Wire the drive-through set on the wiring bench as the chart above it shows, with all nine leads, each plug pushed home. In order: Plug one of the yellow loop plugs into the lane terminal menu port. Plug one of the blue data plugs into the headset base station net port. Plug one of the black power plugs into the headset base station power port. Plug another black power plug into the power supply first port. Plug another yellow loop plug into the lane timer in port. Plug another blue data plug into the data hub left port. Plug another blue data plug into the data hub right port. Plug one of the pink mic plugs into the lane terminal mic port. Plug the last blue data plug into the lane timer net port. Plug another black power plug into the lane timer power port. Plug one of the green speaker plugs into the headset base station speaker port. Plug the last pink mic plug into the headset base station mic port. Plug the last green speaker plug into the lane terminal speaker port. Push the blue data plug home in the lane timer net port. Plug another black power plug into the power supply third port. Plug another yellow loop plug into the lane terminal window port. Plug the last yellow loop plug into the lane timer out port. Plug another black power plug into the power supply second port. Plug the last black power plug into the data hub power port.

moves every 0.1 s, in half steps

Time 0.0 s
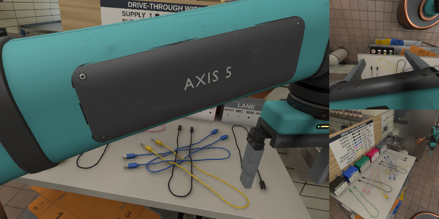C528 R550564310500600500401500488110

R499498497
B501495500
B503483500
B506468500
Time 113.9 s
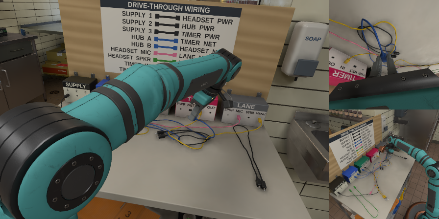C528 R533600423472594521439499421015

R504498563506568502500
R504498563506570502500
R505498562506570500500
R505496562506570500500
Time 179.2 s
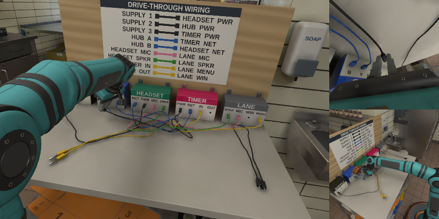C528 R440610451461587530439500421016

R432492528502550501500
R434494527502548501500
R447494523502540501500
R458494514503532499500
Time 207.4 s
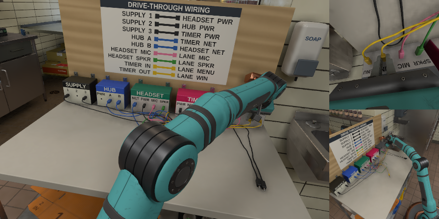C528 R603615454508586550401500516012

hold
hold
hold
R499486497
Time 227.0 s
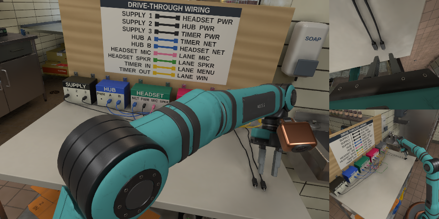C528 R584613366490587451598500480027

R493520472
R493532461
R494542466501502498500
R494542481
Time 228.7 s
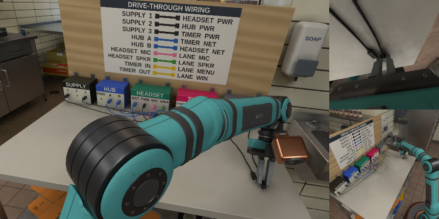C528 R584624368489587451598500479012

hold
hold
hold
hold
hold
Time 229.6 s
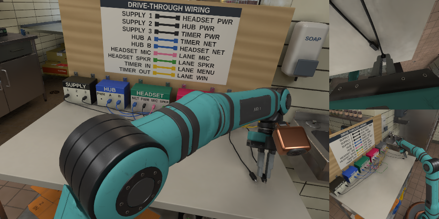C528 R582615368492587451599500483012

R441392503500472500500
R415406511500460500500
R390428519500450500500
R378450524500446500500
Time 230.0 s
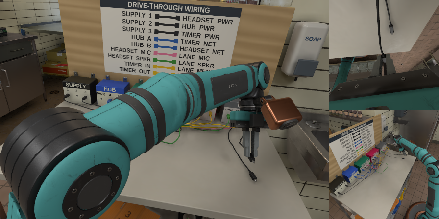C528 R567599371505587450600500509012

R372464527500444500500
R372470527502442501500
R371470526502442501500
R370470528502440501500
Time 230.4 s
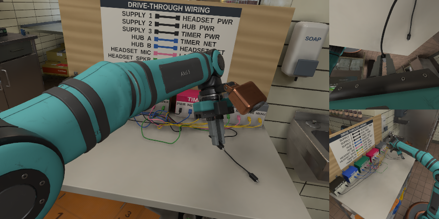C528 R543594376522587455590500544012

R368472527502440501500
R368472527500440500500
R368472527502442501500
R369470530502442501500
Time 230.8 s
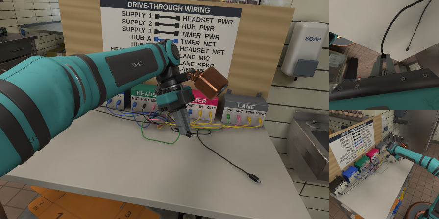C528 R520589382538586467567500574012

R368472534502440501500
R367478540502440501500
R370484551502440501500
R374490562502440501500
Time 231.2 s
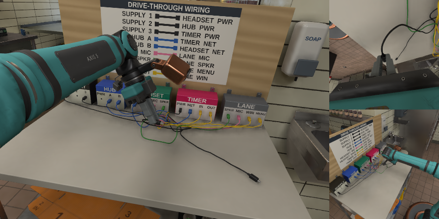C528 R496586390548586483534499594012

R378498574500440500500
R382502582501440503500
R384506587501440503500
R383506589501442503500
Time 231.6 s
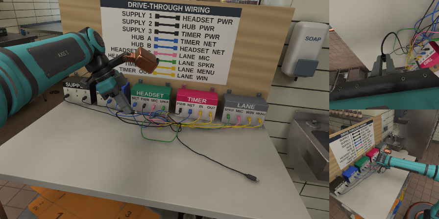C528 R474586404551586502496500600012

R383508589502442501500
R383508590502442501500
R383508590502440501500
R383508590501440503500
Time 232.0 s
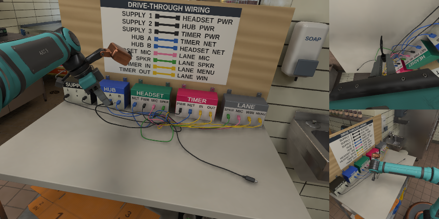C528 R453588421547586520460501592012

R383506590501440503500
R383506590501440503500
R382508592501440503500
R384508593501440503500
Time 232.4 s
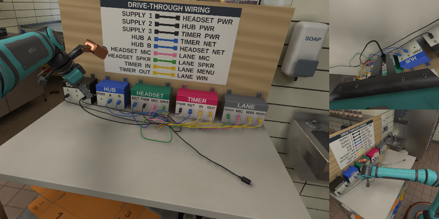C528 R431589437536586535429501570012

R387512596501442503500
R392518598502444501500
R401526604502448501500
R408536608501452503500
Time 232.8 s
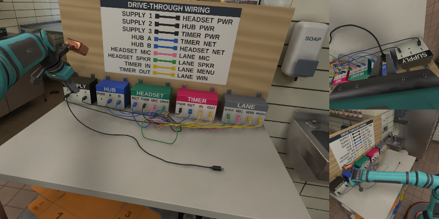C528 R411593455522586545409502542012

R420546611501456503500
R431556611501462503500
R447570600501470503500
R464580585501478503500
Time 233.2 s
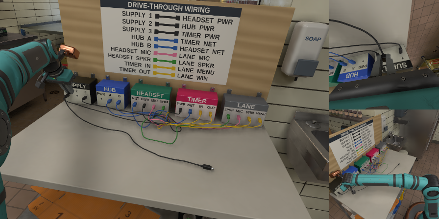C528 R399604474511587549402501520012

R482574559
R496556535502494501500
R503530516
hold
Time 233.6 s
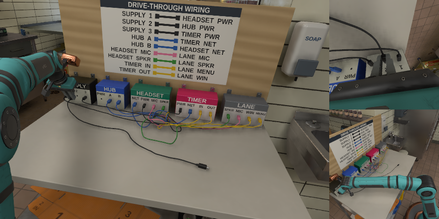C528 R397614481508586550401500516012

hold
hold
R501498498
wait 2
R503498499
R504498500
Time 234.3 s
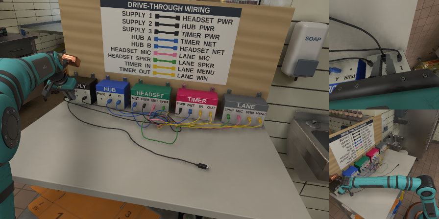C528 R398614481508586550401500516012

hold
hold
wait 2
R504496501
R504498506
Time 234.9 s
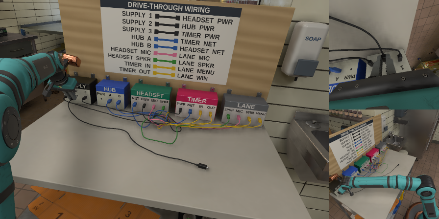C528 R398614481508586550401500516012

R505498510
R504498512
R505496510502500501500
R503496510
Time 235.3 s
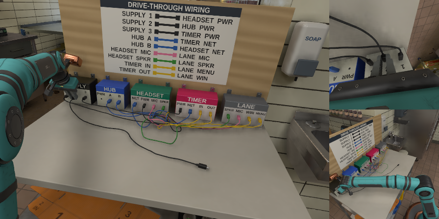C528 R399614483508586550401500516012

R503496510
R503496514
R505496515
R504496517
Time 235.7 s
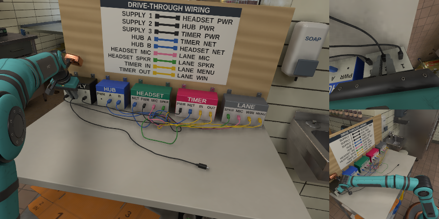C528 R399614485508587549401500516012

R504496517
R504496517
R505496521
R503498499500500500500
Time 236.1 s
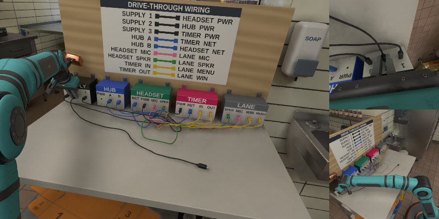C528 R399614485508587548401500516012

R503498499504500500500
hold
hold
R504496501
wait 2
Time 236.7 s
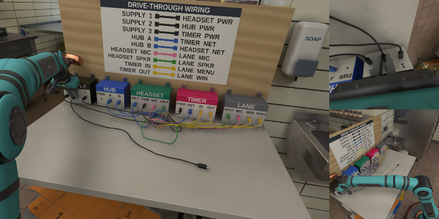C528 R399614485508587549401500515012

R504496500
R503496497504502500500
hold
hold
R501496498500500500500
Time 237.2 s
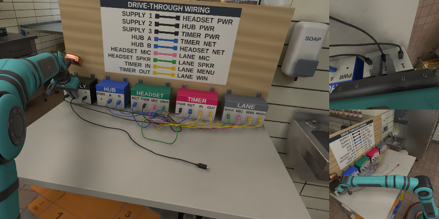C528 R399615485508586550401500516012

hold
hold
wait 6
R501496498500500500511
R500496496
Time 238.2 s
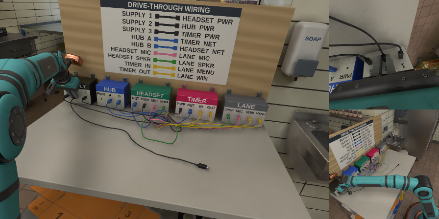C528 R399614485508586550401500516013

hold
hold
R501490496
R499472491
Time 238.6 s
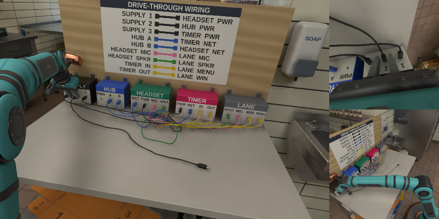C528 R399614485508586550401500516023

R501446481
R503416469502502501500
R518404458502508501500
R550420442500518500500
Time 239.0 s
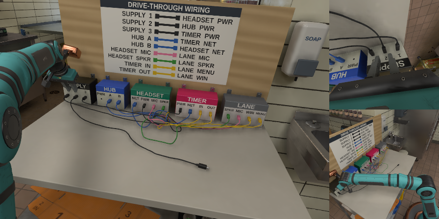C528 R399602480508586550401500517023

R582452430500528500500
R604478422500534500500
R611490420500536500500
R615498422498538499500
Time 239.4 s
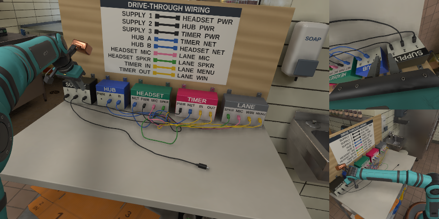C528 R416596467518586548407499536023

R615500422498538499500
R615500422499538497500
R615498422499538497500
R615498422499538497500
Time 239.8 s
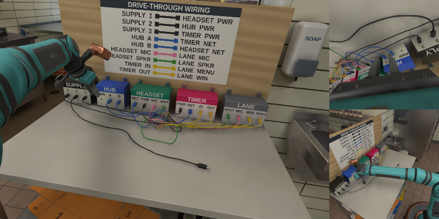C528 R437596453528586542418499557023

R615500422498538499503
R615498422500538500500
R615500422500538500500
R616498420498538499500
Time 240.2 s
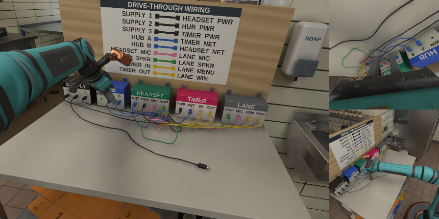C528 R458596439537586534434499575026

R613498421498538499500
R613498421498538499500
R613500421499538497500
R613500421499538497500
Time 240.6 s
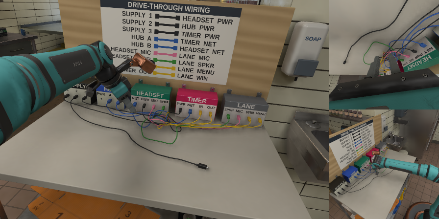C528 R478596425544587524453499588026

R612500423499538497500
R612498423498538499500
R615498422498538499500
R615498422500538500500
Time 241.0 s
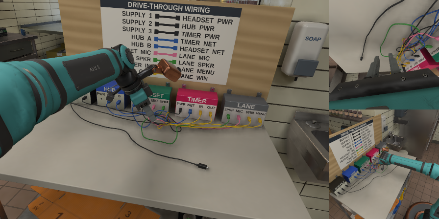C528 R499597411548587513475500597026

R613498421500538500500
R612498423499538497500
R612502423499538497500
R610514424498538499500
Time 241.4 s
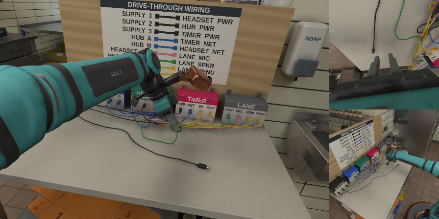C528 R520597397550587501499499600026

R604530428498538499500
R590554438498538499500
R570572451499534497500
R547570466498526499500
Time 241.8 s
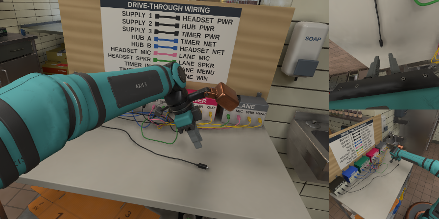C528 R536606386548587489522500598026

R527554480498516499500
R511528489500508500500
hold
hold
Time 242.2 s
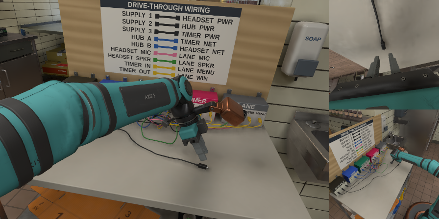C528 R540613383547587485529500596026

hold
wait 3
R496498499
hold
R496496499
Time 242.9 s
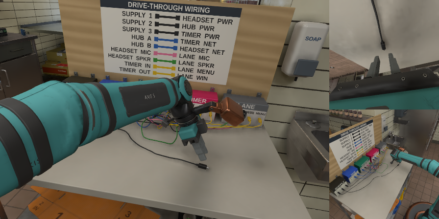C528 R540613384547587485529500596026

hold
hold
hold
R498510499500502500500
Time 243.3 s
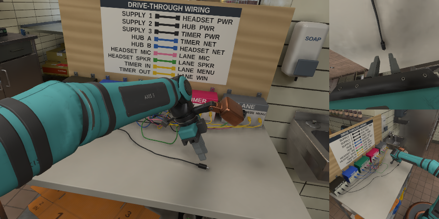C528 R540613384547587485529500596026

R500524500501504498500
R500540500501506498500
R501548498500508500497
R501544498
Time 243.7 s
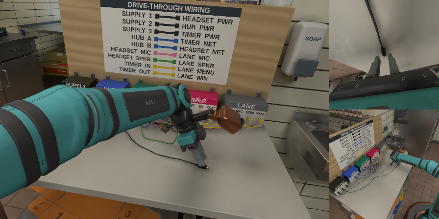C528 R540621384547587484533500594023

R501534498500506500500
R499518497
hold
hold
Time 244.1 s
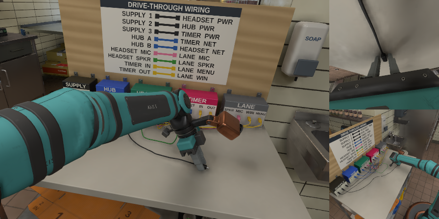C528 R540624384547587483535500594023

hold
R498496499500500500477
hold
hold
hold
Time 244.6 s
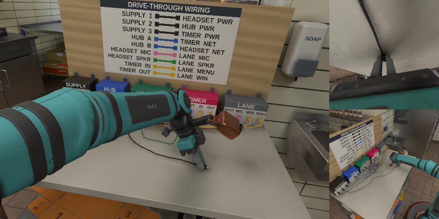C528 R540624384547587483535500594012

R499498497
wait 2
R493478502500496500500
R487454506500492500500
R475418514500488500500
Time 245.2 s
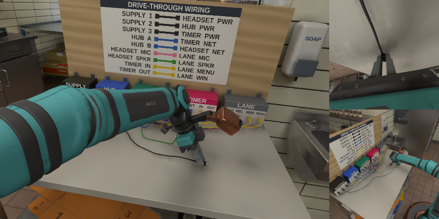C528 R539620385547587484532500595012

R464396523501482498500
R444390541501472498500
R424402555500462500500
R407428572500454500500
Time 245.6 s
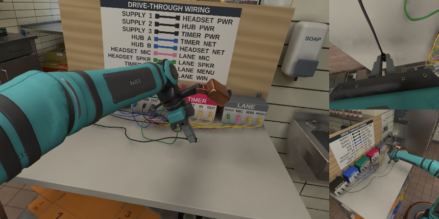C528 R528601393550586493514500599012

R392454581502448501500
R386472587502444501500
R383480590502442501500
R383484590501440503500
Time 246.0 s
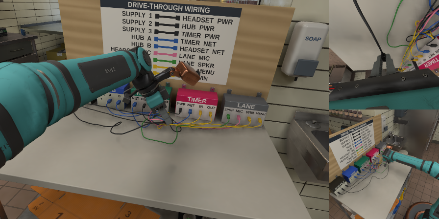C528 R508596409550586510479501598012

R382484592501440503500
R382484592502442501500
R380486592502442501500
R379490593502444501500
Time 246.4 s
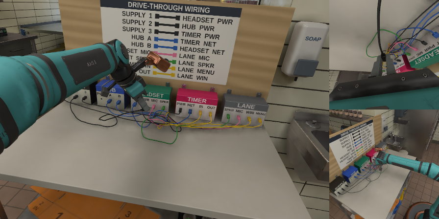C528 R487593426543586527445501584012

R381494594501444503500
R383502595501448503500
R383506595501452503500
R384512593502454501500
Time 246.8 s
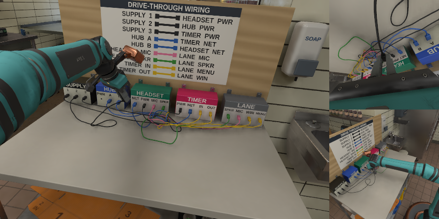C528 R465594444532587539422501562012

R384514593502456501500
R384516593501456503500
R384518593501456503500
R388526594501458503500
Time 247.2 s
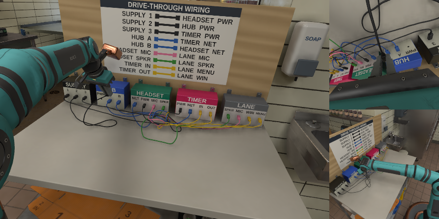C528 R444597461520587546408501538012

R395538591501460503500
R416560582502466501500
R442580568502472501500
R470580546
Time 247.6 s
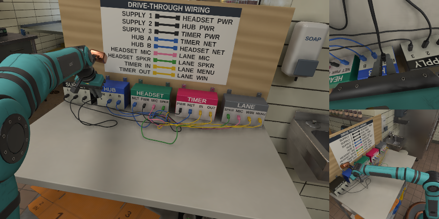C528 R430608475510586549402501519012

R490564526499492502500
R498534510
R501514503500498500500
hold
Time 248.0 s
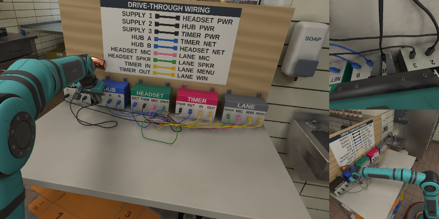C528 R429615478509587549401501516012

R501498498
hold
hold
hold
hold
R503498499
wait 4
R500496500
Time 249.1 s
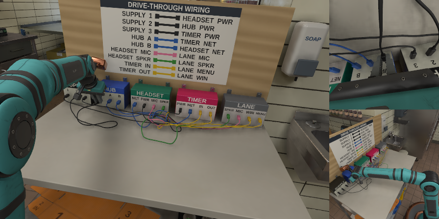C528 R430615478509587549401501516012

R499494504
R500494506
R501496509
R502496511502500501500
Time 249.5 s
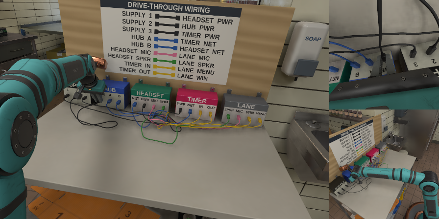C528 R430615479509587549401501516012

R502496511
R502496511
R503496514
R502496518
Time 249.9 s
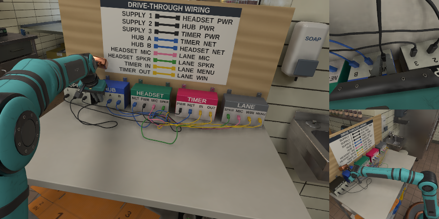C528 R430615480508587548401500516012

R502496518
R503496520
R503496520
R501498498500500500500
